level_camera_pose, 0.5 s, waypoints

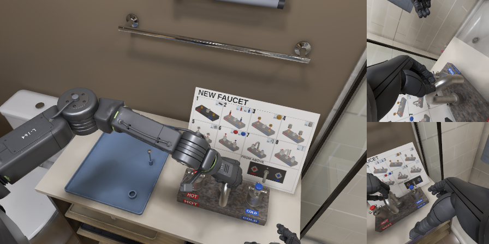R 191 625 239, -44 65 61, 88 18 44, 81, tips 13 -10 103, 18 89 104, 3 90 105, -11 90 102, -24 88 86. L 128 665 403, 10 94 33, -96 0 28, 2, tips 13 -32 105, 20 -47 105, 5 -47 105, -8 -34 56, -17 -33 50. Base. Camera 885, 1 72 69, 100 -1 0
R548656310456565561588518544081t500500500i500500500m500500500r500500500l500500500 L532666351510594533404500528002t500500500i500500500m500500500r500500500l500500500 B500500500

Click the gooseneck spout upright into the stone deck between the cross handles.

R548656310456566561588518544081 L532670352510594533404500529002m500499501l500499500
